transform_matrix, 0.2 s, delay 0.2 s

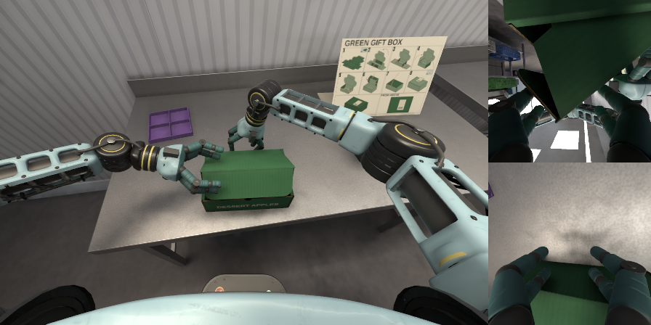R 553 5 66, 7 26 -96, 3 -97 -25, 59, tips 19 -38 131, 19 37 131, -19 38 131, -19 -38 131. L 386 74 172, 4 -94 -34, 100 0 9, 81, tips 18 48 131, 19 -50 131, -19 -48 131, -19 47 131. Base. Head 0 54. Camera 126 1 560, 59 0 -81, 0 -100 0
right matrix: 0.997 0.027 0.069 0.553 0.008 -0.967 0.256 0.005 0.074 -0.255 -0.964 0.066; gripper: 0.059; thumb: 0.019 -0.038 0.131; index: 0.019 0.037 0.131; middle: -0.019 0.038 0.131; ring: -0.019 -0.038 0.131
left matrix: 0.087 0.996 0.036 0.386 0.340 0.004 -0.940 0.074 -0.936 0.094 -0.338 0.172; gripper: 0.081; thumb: 0.018 0.048 0.131; index: 0.019 -0.050 0.131; middle: -0.019 -0.048 0.131; ring: -0.019 0.047 0.131
base: 0.000 0.000 0.000
head: 0.002 0.943

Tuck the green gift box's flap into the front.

right matrix: 0.997 0.027 0.069 0.553 0.008 -0.967 0.256 0.005 0.073 -0.254 -0.964 0.066
left matrix: 0.129 0.990 0.051 0.401 0.339 0.005 -0.941 0.074 -0.932 0.139 -0.335 0.151; gripper: 0.068; index: 0.019 -0.046 0.131
